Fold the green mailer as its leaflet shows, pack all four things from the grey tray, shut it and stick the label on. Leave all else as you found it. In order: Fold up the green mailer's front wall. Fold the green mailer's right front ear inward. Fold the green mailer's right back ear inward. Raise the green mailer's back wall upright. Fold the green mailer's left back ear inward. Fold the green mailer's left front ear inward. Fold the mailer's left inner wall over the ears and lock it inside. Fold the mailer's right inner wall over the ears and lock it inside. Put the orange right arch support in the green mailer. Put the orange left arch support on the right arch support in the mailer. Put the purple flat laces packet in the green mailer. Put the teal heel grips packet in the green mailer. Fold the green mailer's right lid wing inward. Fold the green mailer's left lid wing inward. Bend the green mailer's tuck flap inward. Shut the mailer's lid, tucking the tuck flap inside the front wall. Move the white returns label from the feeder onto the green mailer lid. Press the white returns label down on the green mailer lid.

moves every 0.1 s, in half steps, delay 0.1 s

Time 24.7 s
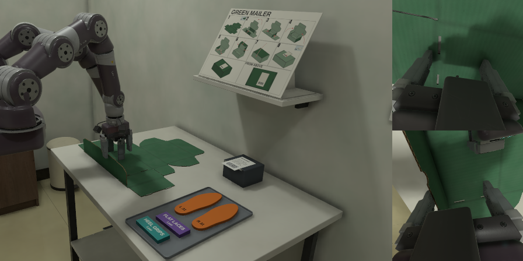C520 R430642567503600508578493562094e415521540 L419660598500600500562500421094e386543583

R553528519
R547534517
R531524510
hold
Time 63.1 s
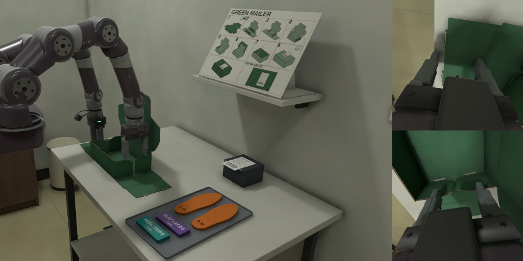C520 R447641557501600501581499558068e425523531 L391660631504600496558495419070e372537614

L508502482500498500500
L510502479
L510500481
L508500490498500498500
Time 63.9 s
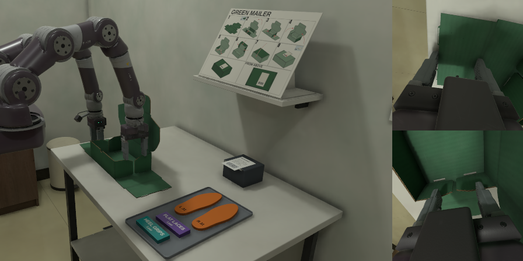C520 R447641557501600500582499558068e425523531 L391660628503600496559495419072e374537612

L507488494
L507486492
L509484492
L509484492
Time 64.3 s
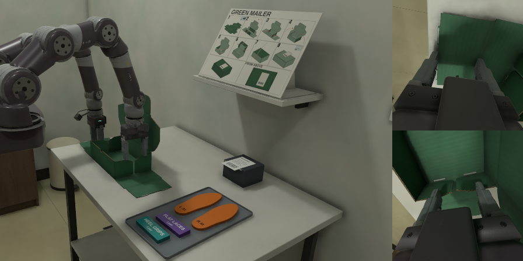C520 R447641557501600500582499558068e425523531 L392658628503600496559495420072e373535611

L510482490
L510480490
L512480487
L513480485
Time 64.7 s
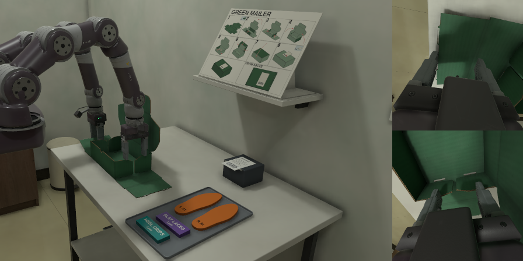C520 R447641557501600500582499558068e425523531 L392654627503600497559495420072e373531610

L513480485
L515480483
L516480480
L516482480
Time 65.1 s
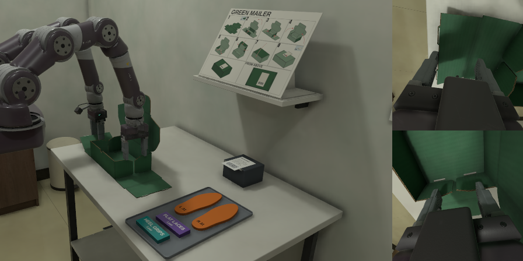C520 R447641557501600500582499558068e425523531 L393650626503600497559496420072e373527608

L518484478
L519484475
L521486473
L521488473
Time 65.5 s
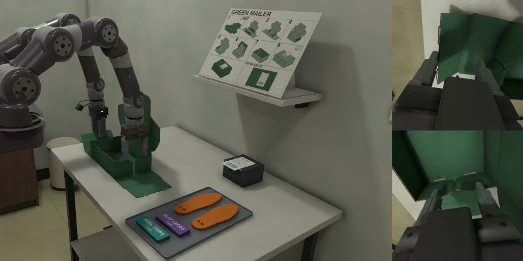C520 R447641557501600500582499558068e425523531 L396645623503600497559496419072e374523604

L521490473
L523492473
L518494478
L489490506495500497500
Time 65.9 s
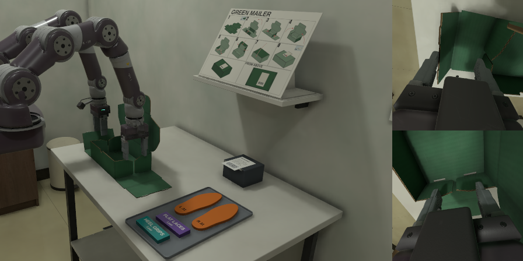C520 R447641557501600500582499558068e425523531 L399642618503600497559496419071e376520601

L455484540495500497463
L433490561500500498500
L422506566503500503500
L420518564508500507500
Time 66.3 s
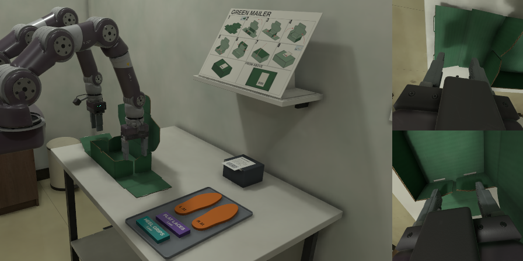C520 R447641557501600500581499558068e425523531 L392640624504600495559494419035e370518605

L423526559508500507500
L442544537507500505500
L466564513
L485572497
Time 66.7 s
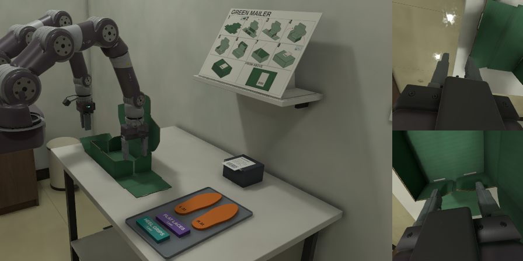C520 R447641557501600500581499558068e425523531 L376646636501600499559499419034e361523614

L492564490
L501530484
L510492481
L516470480
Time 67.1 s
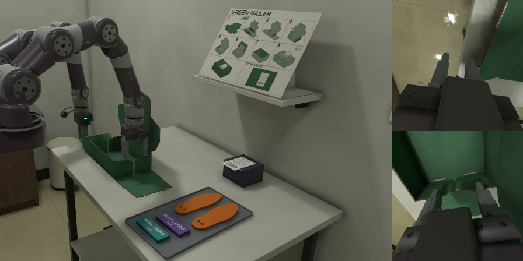C520 R447641557501600500582499558068e425523531 L374658634501600500559499419034e363532618

L516468478
L521466473
L525464464
L532462456496500501500
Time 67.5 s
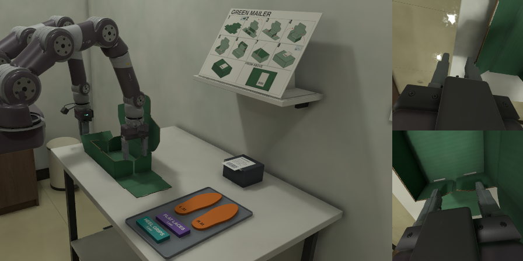C520 R447641557501600500582499558068e425523531 L377651630501600501559500419033e365526614

L535460452494500499508
L538456449491500498500
L540458448487502497512
L542464446483502496500
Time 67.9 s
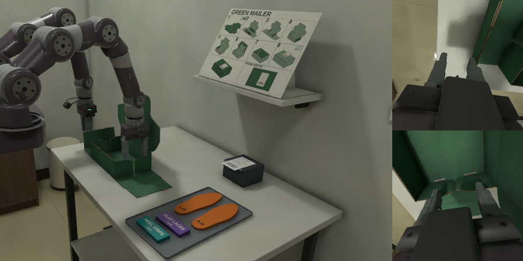C520 R447641557501600500581499558068e425523531 L383642621502600498559497420041e368518606

L543468444480500494527
L547476441476500491500
L545486443474502491500
L531494463482502494500
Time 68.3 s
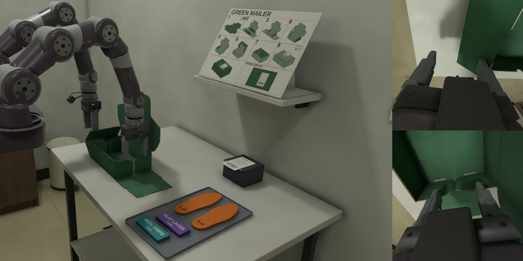C520 R447641557501600500581499558068e425523531 L392635609506599484559484421080e370513600

hold
hold
hold
L502500500
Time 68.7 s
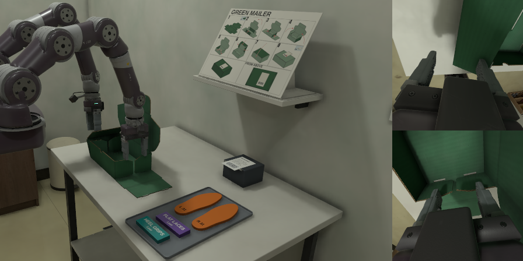C520 R447641557501600500581499558068e425523531 L395635604508597476557476422080e371514600

L503502497498500500500
L513512483491500498500
L522524467482500494505
L528528459478502492500
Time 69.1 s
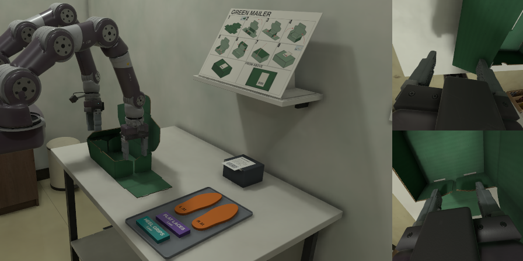C520 R447641557501600500581499558068e425523531 L396635603509596473557473422080e372515600

L530528457480502492500
L532524456482502494500
L532520458485502497487
L522518471500504508500
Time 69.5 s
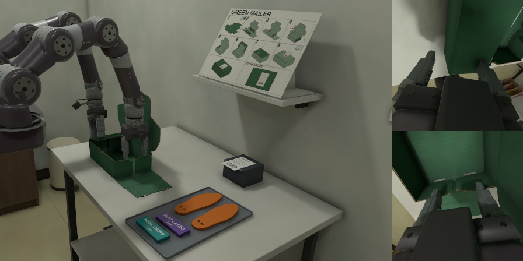C520 R447641557501600500581499558068e425523531 L402641594513590460555459427085e376523602

L513520483512504520496
L507522494518504529500
L502526502519504531493
L499530506516504529500
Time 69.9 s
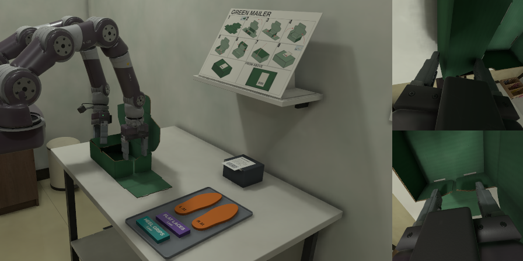C520 R447641557501600500581499558068e425523531 L405645590501593464557469424068e382526596

L496532509512502526486
L493530514509502525500
L491528514507502523490
L487526517509500521483
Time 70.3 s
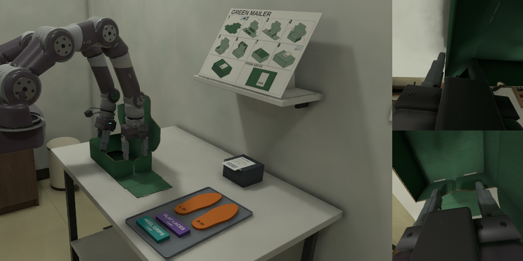C520 R447641557501600500581499558068e425523531 L404651592482595473559489420047e388533593

L487524517508500517475
L490522510
L497520503503500503500
L498522500
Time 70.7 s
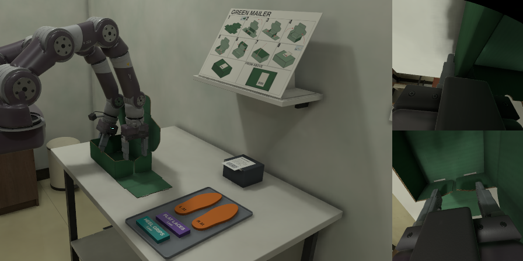C520 R447641557501600501581499558068e425523531 L402655595471593477560499420016e390539593

L498522500
L498518500498500500496
L498514500498500502490
hold
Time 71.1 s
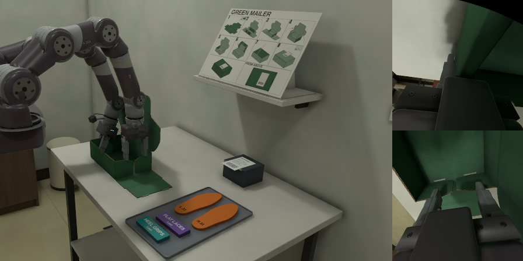C520 R447641557501600501581499558068e426523531 L402657596471593479560500420015e391541592

L498512498498500502494
L498514498
L498518498
L498522498
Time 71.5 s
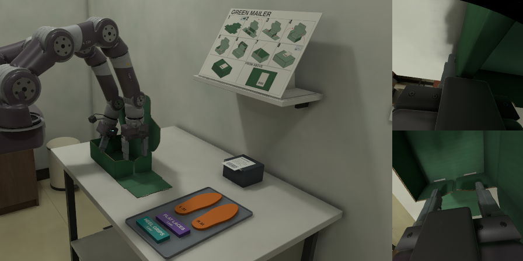C520 R447641557501600501581499558068e425523531 L402657596471593479560501420013e391541592

L498524498
L498526498
hold
hold
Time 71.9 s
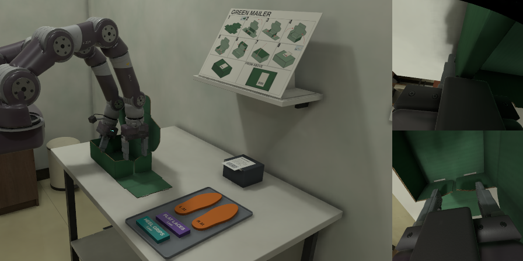C520 R447641557501600501581499558068e426523531 L402657596471593479560501420013e391541592

hold
L498528498
L498530498
L497534497495500503509
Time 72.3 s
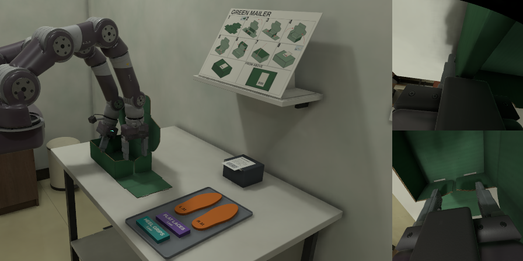C520 R447641557501600501581499558068e426523531 L402657596472594480560501420013e391541592

L497536497
hold
hold
hold
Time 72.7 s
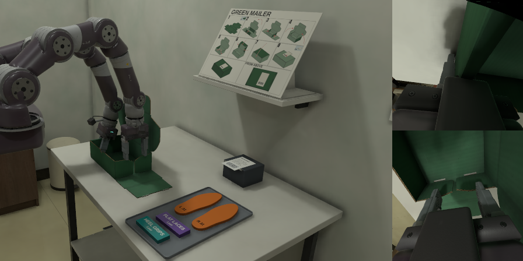C520 R447641557501600501581499558068e426523531 L402659596475595482559500419015e391542592

R504492489499508504500 L492522493490498512500
R510468481499516504500 L492520493
R522468477500526502500
R524486470500534502493
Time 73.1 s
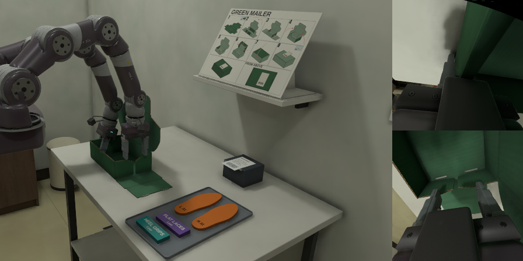C520 R448638555499600500584500554069e426521529 L403659596475595482559501419014e391541592

R528500467500538502500
R530502467500538502495
R528504467500538502500
R526506468500538502496
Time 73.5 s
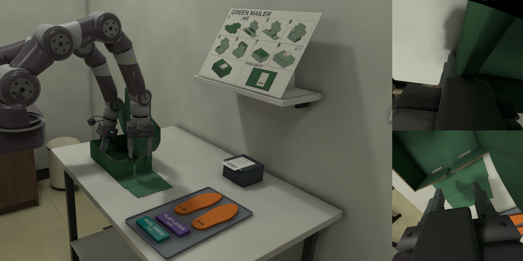C520 R453636548498600502595501530057e430519524 L403659596475595482559501420014e391541592

R522510471500538502500
R521514473500538502500
R520518477500538500500
R516520480498536500500
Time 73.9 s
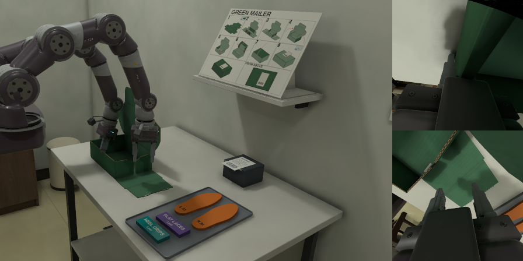C520 R458638541497600503600502502053e434520519 L403659596475595482559501420014e391541592

R512524481498536502500
R513526483498538502505
R511526485500538502500
R509526486500538500500
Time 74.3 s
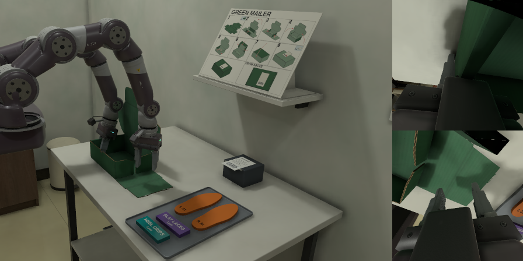C520 R461643537497600503597504475058e438523517 L403659596475595482559501420014e391541592

R509528486498538500500
R509530486498536502507
R511528485500536502500
R509528486500538502500
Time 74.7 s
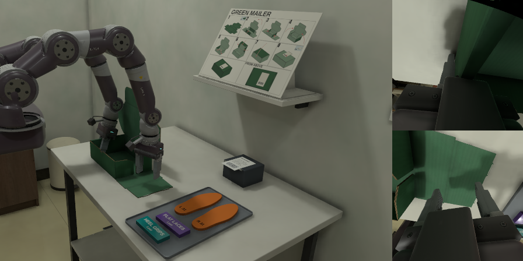C520 R463648533497600504586505449065e441528516 L403659596475595482560501420014e391541592

R509528484498538502500
R509528486498536502505
R510528488500532500500
R506528491500526500500
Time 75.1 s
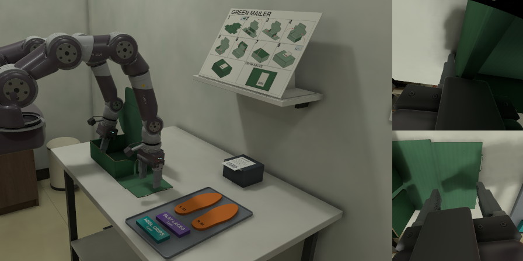C520 R465654530496600505569506428070e444533514 L403659596475595482560501420014e391541592

R503522495
R502518500500504500500
hold
R500506502
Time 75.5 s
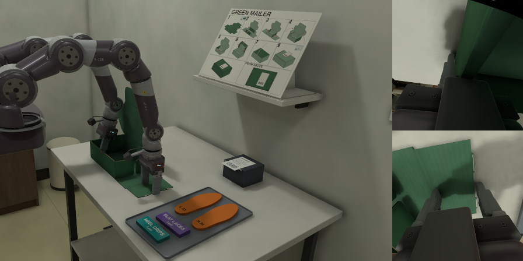C520 R466659528497600505560506420070e446537513 L403659596475595482560501420014e391541592

hold
hold
R501504506
R502502510500498502500
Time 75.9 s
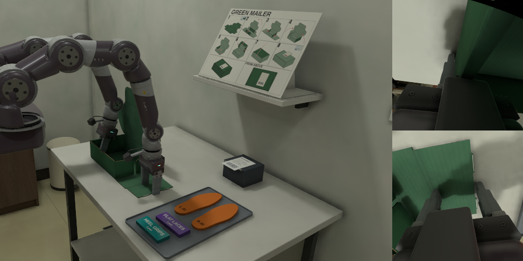C520 R466659528497600505560505420070e446537513 L403659596475595482560501420014e391541592

R501502514
R499502515
R498502511
hold
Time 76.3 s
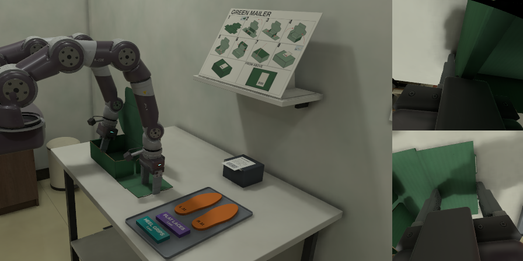C520 R466659529497600504560505420071e445537514 L403659596475595482560501420014e391541592

R500498508
R500494508
R498492509
R498490509
